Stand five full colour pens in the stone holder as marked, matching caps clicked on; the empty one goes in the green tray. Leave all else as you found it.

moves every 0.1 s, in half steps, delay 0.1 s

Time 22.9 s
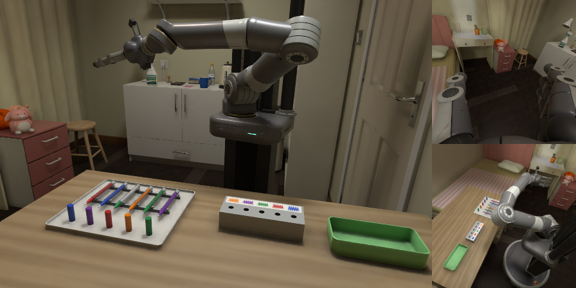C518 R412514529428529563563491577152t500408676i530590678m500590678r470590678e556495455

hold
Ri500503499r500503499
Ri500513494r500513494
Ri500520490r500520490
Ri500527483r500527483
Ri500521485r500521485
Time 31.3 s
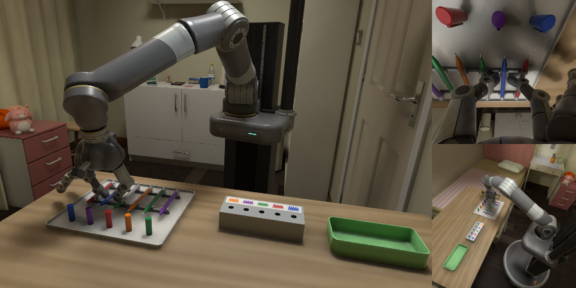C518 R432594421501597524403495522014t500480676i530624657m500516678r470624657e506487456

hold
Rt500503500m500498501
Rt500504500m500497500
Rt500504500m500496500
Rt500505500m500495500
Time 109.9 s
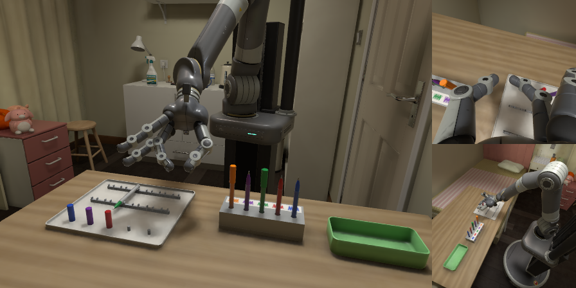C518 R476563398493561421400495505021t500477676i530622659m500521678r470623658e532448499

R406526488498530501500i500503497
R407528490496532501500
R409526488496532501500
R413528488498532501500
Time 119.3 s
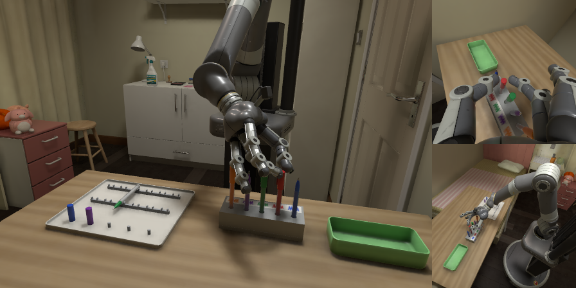C518 R537558395555559441430494429019t500478675i530605671m500520678r470606671e531448499

R468450501500516500500t500499501i500516489r500517488
R451466502500522500500i500514490r500510492
R438488501500528500500i500510492r500506494
R430506503500532500500r500505496e498496517
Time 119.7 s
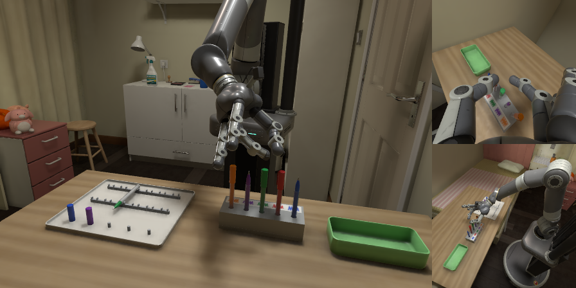C518 R528550396547559434421494439020t500477676i530622660m500521678r470619662e529445507

R420516503500534500500i500502498r500505496
R411520502500534500500i500503497
R407524502500534500500r500504497
R406524501500534500500
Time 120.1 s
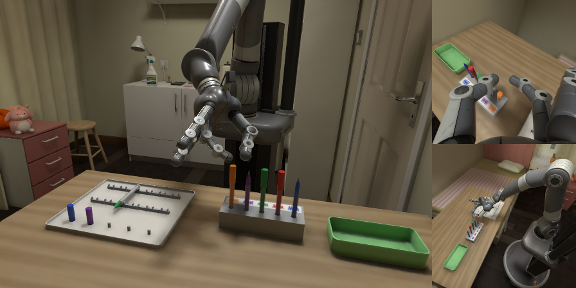C518 R507555396527558423407495464021t500477676i530622659m500521678r470624658e528445508

R407522502500534500500
R407522502500536500500
R406522501498536501500i500504496
R407522500500534503500e510516460
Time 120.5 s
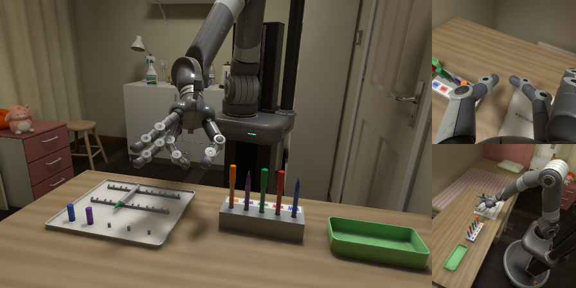C518 R488559397509558419401496486021t500477676i530622659m500521678r470624658e528446504

R406522501501534502500
R407522500500536500500
R404522499500536500500
R407522500500534500500
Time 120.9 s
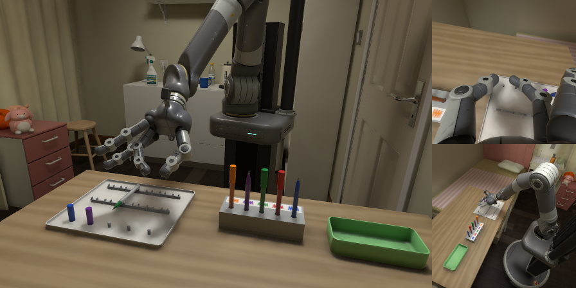C518 R466564397488559420401496513021t500477676i530622659m500521678r470624658e529450494

R407520500498536501500
R406520498500536503500
R412522496501534502500
R420522497500534500500
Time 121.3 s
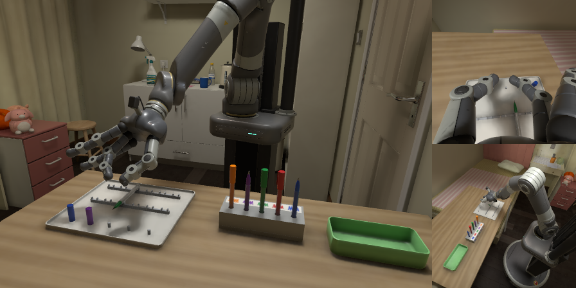C518 R443570397465559427409496541021t500477676i530622659m500521678r470624658e529459480

R434530499498532501500
R450540497500526503500
R469546496500520503500
R486546498500514500500
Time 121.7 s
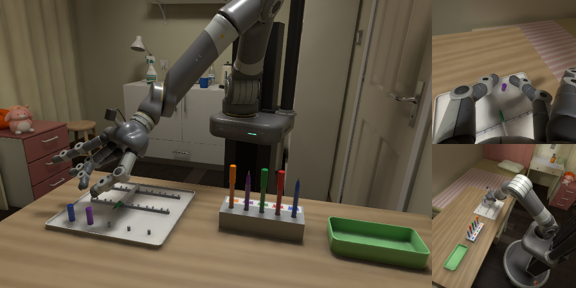C518 R430578398451559436419496558021t500477676i530622659m500521678r470624658e532470468

R499534498500508500500
R502522499
R502510499498504501500
R502504499
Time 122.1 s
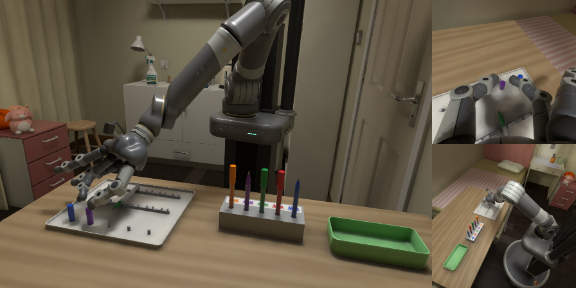C518 R430583397448559437421496562021t500477676i530622659m500521678r470624658e534475463

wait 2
R500500500
hold
R500502500
R500512500
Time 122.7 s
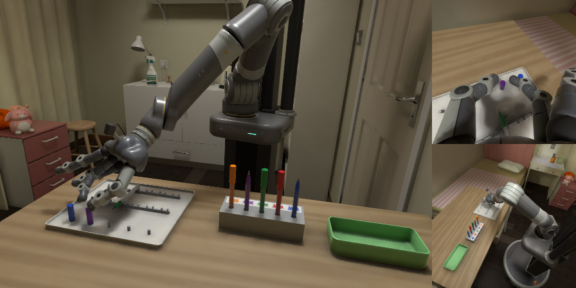C518 R430584397448558438422496562021t500477676i530622659m500521678r470624658e535476463

R499522498
R499526498
R498524501
R498514501
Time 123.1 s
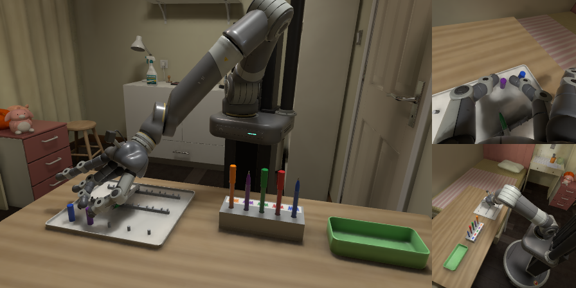C518 R430589397448558438422496562021t500477676i530622659m500521678r470624658e535480459

R500508500
R500504500
hold
hold
